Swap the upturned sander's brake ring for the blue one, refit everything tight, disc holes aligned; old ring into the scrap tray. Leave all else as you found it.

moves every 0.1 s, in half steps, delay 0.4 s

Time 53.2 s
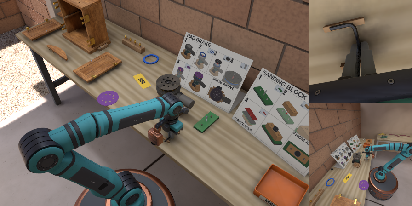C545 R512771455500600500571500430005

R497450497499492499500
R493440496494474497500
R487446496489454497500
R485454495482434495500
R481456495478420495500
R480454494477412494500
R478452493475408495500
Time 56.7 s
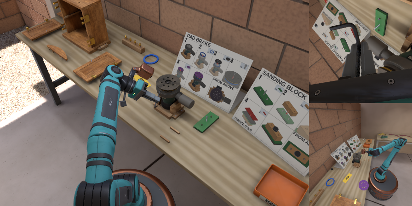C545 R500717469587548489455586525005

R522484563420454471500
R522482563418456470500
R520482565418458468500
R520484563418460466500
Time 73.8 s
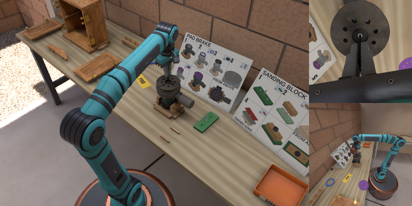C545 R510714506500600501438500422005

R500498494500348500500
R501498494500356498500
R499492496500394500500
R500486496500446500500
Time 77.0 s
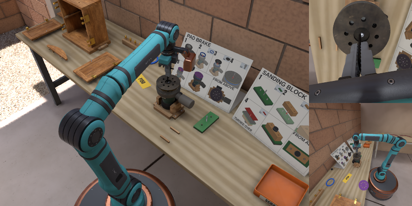C545 R511712504500600501560499580005

R498506499
R501510498
hold
R499504498
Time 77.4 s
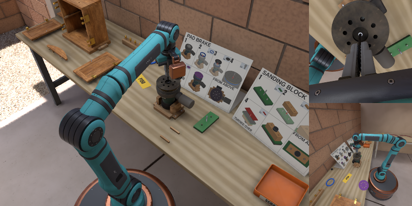C545 R511712504500600500596500528005

hold
hold
hold
hold
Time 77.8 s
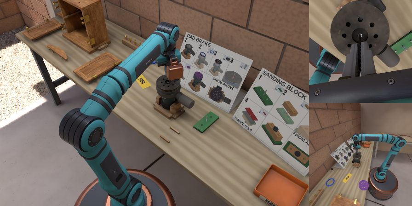C545 R512714504500600500597500525005

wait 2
R499500498500456500500
R500500498500410500500
R502500501500370500500
R502500501500354500500
R502500501500350500500
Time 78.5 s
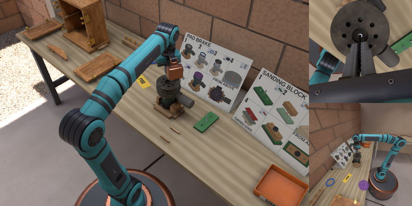C545 R512714504500600500596500527005

R500500503500348500500
R499500503500348500500
R499500503500346500500
R496500503500346500500
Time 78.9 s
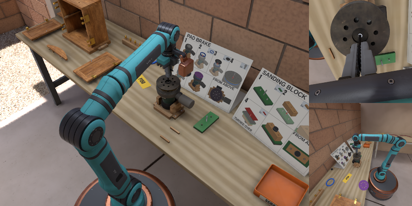C545 R512714505500600500555500584005

R496500502500346500500
R495500503500348500500
R495500502499348502500
R494500501499348502500
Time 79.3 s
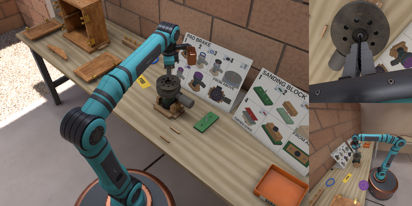C545 R512714506500600500477500597005

R494500500500346503500
R494500497501346502500
R492500496501346502500
R494500497500348500500
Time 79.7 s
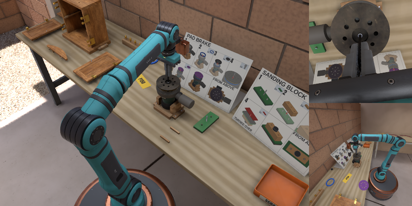C545 R512714506501600500413501550005

R492500495498348500500
R494500494498348501500
R495500493499346502500
R495500493499346502500
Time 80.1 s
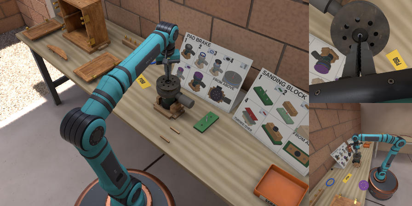C545 R511714506501600501404501471005

R497500492498346501500
R498500492497348499500
R498500492498348501500
R500500492498348500500
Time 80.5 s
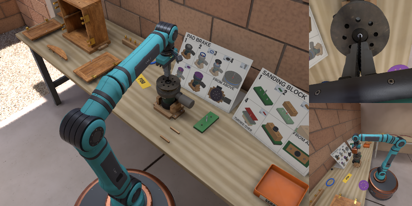C545 R510713506500600501456501410005

R501498494498354500500
R500492494498392499500
R500486496500444500500
R500484497500520500500
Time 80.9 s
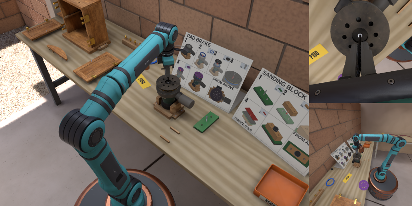C545 R510713505500600501535501406005

R501488496500582500500
R503494497500626500500
R504498498500644500500
R504498497500650500500
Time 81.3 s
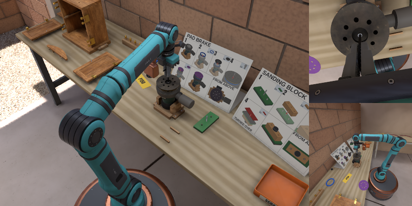C545 R510712504500600500570500429005

R503498497500650500500
R500498498502652500500
R500498498502652500500
R499498498502652499500
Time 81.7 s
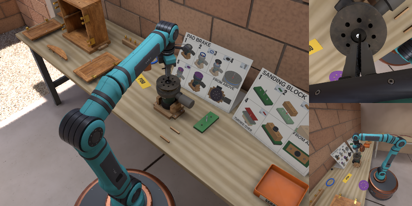C545 R511712504500600500508500400005

R499498498500652500500
R499498499500652500500
R498498499500652500500
R499498497500652500500
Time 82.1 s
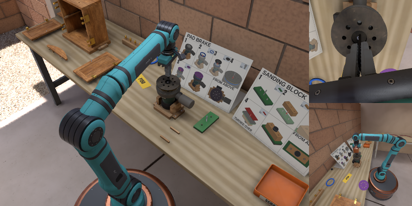C545 R511712504500600500433500426005

R498498498500650500500
R498498498500652500500
R498498498500652498500
R499498498499652498500
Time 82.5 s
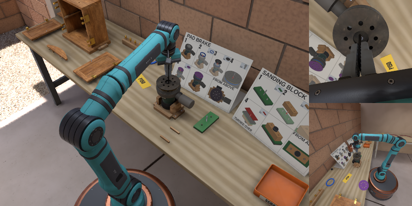C545 R511712504500600500400500498005

R499498498499652498500
R499498499500652500500
R498498499500652500500
R499496497500652500500
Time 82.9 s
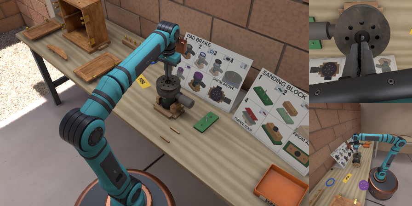C545 R511712504500600500430500571005

R498496498500650500500
R498498498500650500500
R498498499500650500500
R499498498500652500500
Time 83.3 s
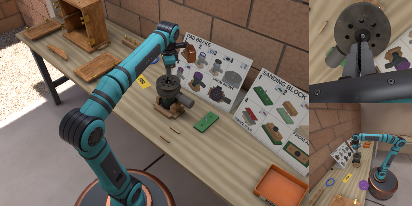C545 R511712504500600500504500600005

R499498498500644500500
R499500499500608500500
R498502499
R500506500
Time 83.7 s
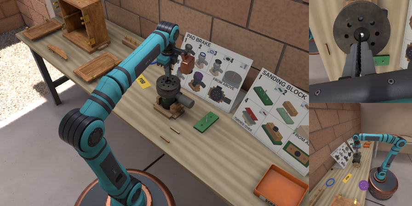C545 R511712504500600501575500566005

R501510498
hold
hold
hold
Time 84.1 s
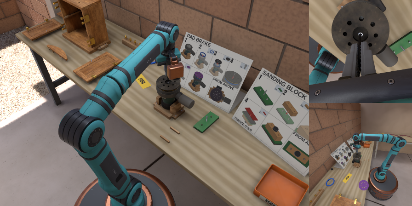C545 R511712504500600500597500526005

hold
R501500498498456499500
R500500500498410499500
R502500501498370499500
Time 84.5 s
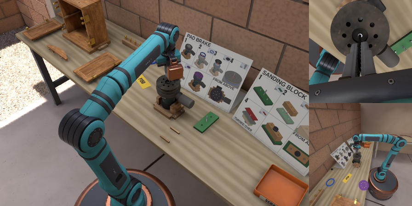C545 R511713504500600501597499525005

R502500501500354500500
R502500501500350500500
R500500503500348500500
R499500503500348500500
R499500503500346500500
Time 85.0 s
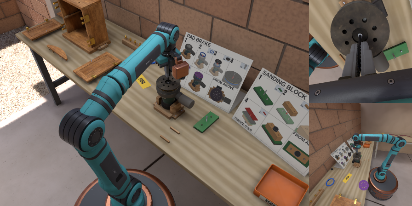C545 R512713505500600500577500564005

R496500503500346500500
R496500502500346500500
R495500503500348500500
R495500502499348502500
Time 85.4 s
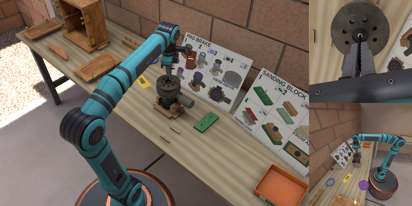C545 R512713505500600500507500600005

R494500501499348502500
R493500498500346503500
R494500497501346502500
R492500496501346502500
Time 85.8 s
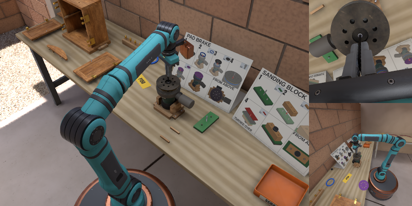C545 R512713506501600500432501573005

R494500497500348500500
R494500495498348500500
R494500494498348499500
R495500493497346501500
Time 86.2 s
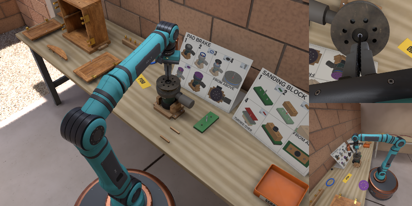C545 R511713506500600500400500501005

R495500493499346502500
R497500492498346501500
R498500492498348501500
R498500492498348501500
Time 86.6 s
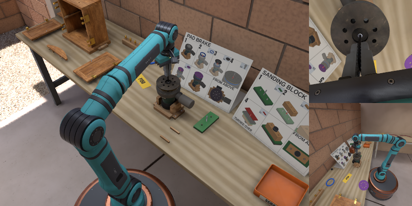C545 R510713506501600501430501428005

R500500492498348500500
R501498494498354500500
R500492494500392500500
R500486496500444500500
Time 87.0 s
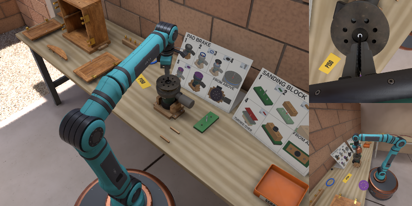C545 R510713505500600501505501400005

R500486497500520500500
R500488497500582500500
R503494497500624500500
R502496497500642500500
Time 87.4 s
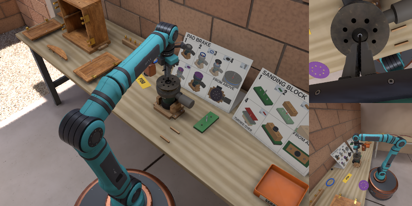C545 R511713505500600500569500428005

R504498497500648500500
R503498497500650500500
R502498498500652500500
R500498498502652500500
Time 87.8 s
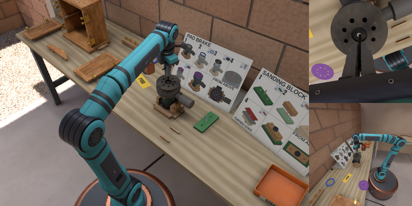C545 R511712504500600500537500407005

R499498498502652499500
R499498498502652499500
R499498499500652500500
R498498499500652500500
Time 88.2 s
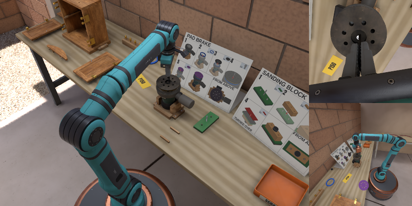C545 R511712504500600500459500409005

R499498497500652500500
R499498498500652500500
R498498498500652500500
R498498498500652500500
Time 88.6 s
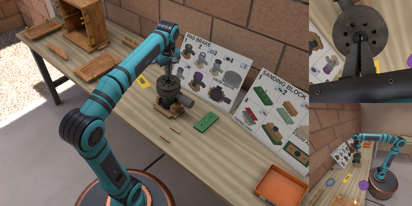C545 R511712504500600500405500468005

R499498498500652500500
R499498498499650498500
R499496499499650499500
R498498499498650499500
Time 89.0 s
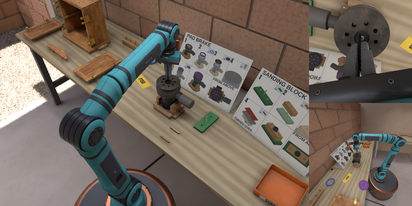C545 R511712504499600500412500547005

R499498497500652500500
R498498498500652500500
R498498498500652500500
R498498499500652500500
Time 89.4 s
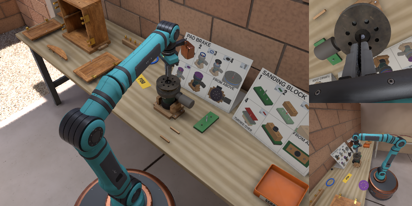C545 R511712504500600500473500596005

R499498498500652500500
R499498498500644500500
R499498499500606500500
R498502499500562500500
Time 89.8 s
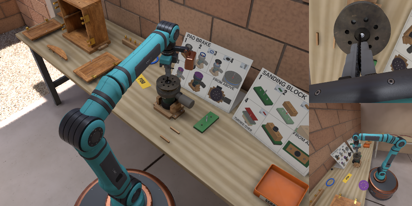C545 R511712504500600500551500586005

R501506498
R501510498
R501508498500502500500
hold
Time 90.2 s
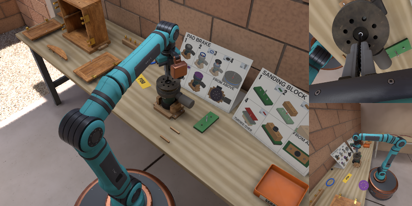C545 R511712504500600500595500531005

hold
hold
R501500498500456500500
R500500500500410500500
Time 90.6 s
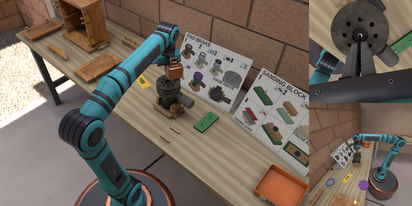C545 R511713504500600501597500525005

R502500501498370499500
R502500501498354499500
R502500501500348500500
R500500503500346500500
R499500503500346500500
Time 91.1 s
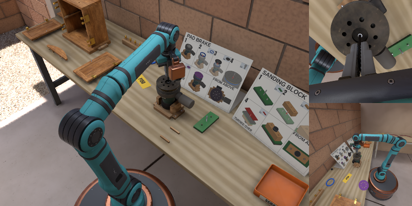C545 R512713504500600501588500548005

R499500503500346500500
R496500503500346500500
R496500502500346500500
R496500501500348500500
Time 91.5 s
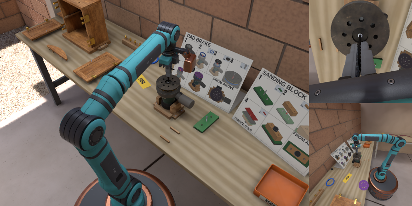C545 R512713505500600500527500596005

R495500502499348502500
R494500501500348503500
R494500500499346501500
R492500498501346502500
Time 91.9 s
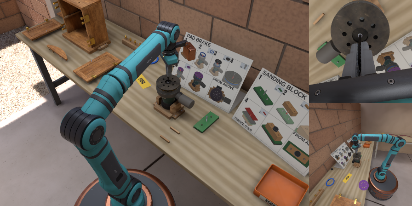C545 R512713506501600500448501585005

R492500496500346500500
R494500497500346500500
R494500495500346500500
R494500494498346501500
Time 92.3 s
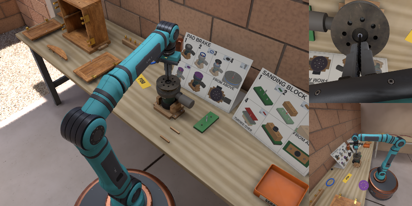C545 R511713506500600500402500521005

R495500493497348501500
R495500493497348500500
R497500492498346501500
R498500492498346501500
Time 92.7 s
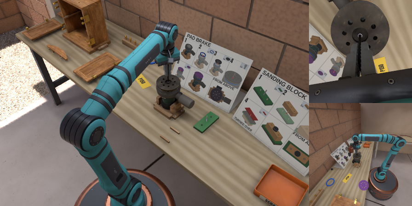C545 R511713506501600501418501443005

R500500492498346501500
R500500492500346500500
R501498492500354500500
R500492494498392499500
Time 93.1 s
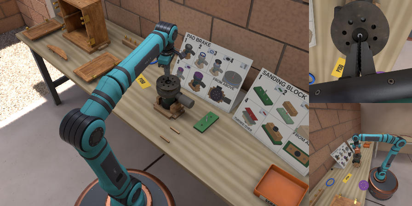C545 R510713505500600500484501401005

R500486496498444499500
R500484497498520499500
R500488497500582500500
R503494497500626500500
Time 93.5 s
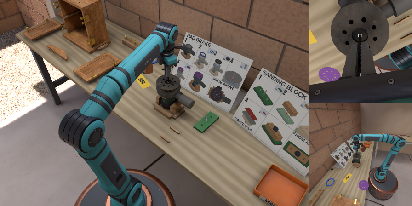C545 R510713505500600501560501420005

R502498497500644500500
R504498497500648500500
R503498497502650501500
R502498498502650500500
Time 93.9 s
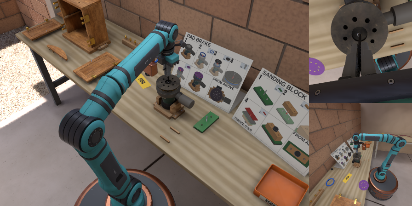C545 R511711504500600500554500416005

R500498498502652500500
R499498498500652500500
R499498498500652500500
R499498499500652500500
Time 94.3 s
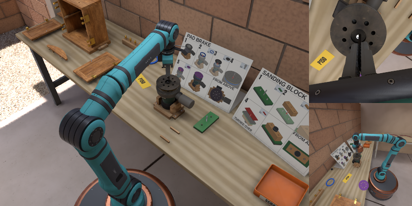C545 R511711504500600500478500402005

R498498499500652500500
R499498497500652500500
R499498498500652500500
R498498498500652498500
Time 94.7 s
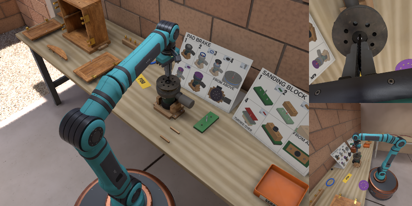C545 R511711504500600500414500449005

R498498498500652498500
R497498499499652498500
R499498498500652500500
R499498499500652500500
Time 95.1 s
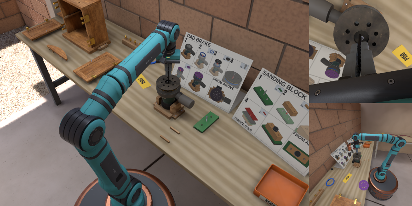C545 R512712504499600500404499528005

R499498497500652500500
R499498497500652500500
R498498498500652500500
R498498498500652500500
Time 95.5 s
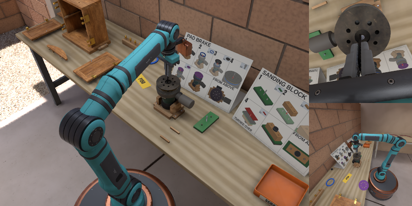C545 R511712504500600500454500589005

R500498498500650500500
R499498498500650500500
R499498498500644500500
R499498499499608501500
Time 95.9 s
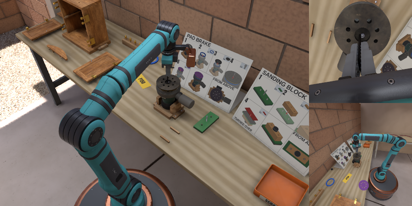C545 R511712504500600501534500594005

R498502499
R500506500
R500510500
hold
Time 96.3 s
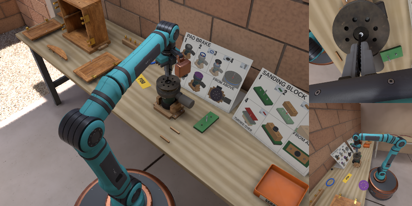C545 R511712504500600501591499542005

hold
hold
hold
R499500498500460500500
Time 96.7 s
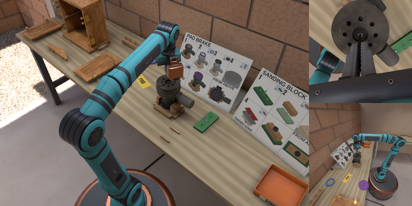C545 R512713504500600500597500525005

R501500498500420500500
R502500501500384500500
R502500501500370500500
R502500501500364500500
R501500501501362499500
